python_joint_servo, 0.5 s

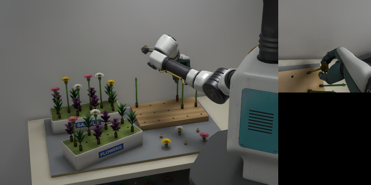R joints 40 33 54 -16 -86 65, 476 -641 151, -12 -9 -99, 5 -99 8, 23, tips 15 28 125, 24 66 126, 7 66 125, -10 40 66, -21 39 60. Torso joints 376. Base. Camera -162 1010 989, 40 -80 -46, -90 -44 -2
arm.servo_j([0.698, 0.578, 0.939, -0.275, -1.497, 1.132])
arm.gripper.move(0.023)
arm.move_thumb(0.015, 0.028, 0.125)
arm.move_index(0.024, 0.066, 0.126)
arm.move_middle(0.007, 0.066, 0.125)
arm.move_ring(-0.010, 0.040, 0.066)
arm.move_little(-0.021, 0.039, 0.060)
torso.move(0.376)
base.move(0.000, 0.000, 0.000)

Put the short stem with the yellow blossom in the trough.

arm.servo_j([0.663, 0.596, 0.903, -0.168, -1.417, 1.175])
arm.gripper.move(0.024)
arm.move_ring(-0.011, 0.040, 0.066)
arm.move_little(-0.022, 0.040, 0.059)
